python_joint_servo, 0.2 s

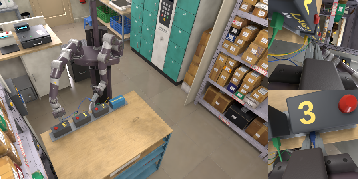R joints 17 90 -9 66 -126 -24 84, 626 -287 43, 39 22 -89, 50 -86 0, 15. L joints -33 46 85 52 5 -79 86, 445 -41 106, 85 -46 -26, 19 -19 96, 7. Torso joints 883. Base. Camera 1581 153 1358, -71 11 -70, 10 99 5
right.servo_j([0.298, 1.562, -0.158, 1.151, -2.199, -0.415, 1.470])
right.gripper.move(0.015)
left.servo_j([-0.580, 0.806, 1.478, 0.914, 0.083, -1.371, 1.495])
left.gripper.move(0.007)
torso.move(0.883)
base.move(0.000, 0.000, 0.000)

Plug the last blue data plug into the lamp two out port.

right.servo_j([0.298, 1.564, -0.159, 1.148, -2.204, -0.418, 1.475])
right.gripper.move(0.040)
left.servo_j([-0.579, 0.806, 1.477, 0.914, 0.082, -1.371, 1.495])
left.gripper.move(0.000)
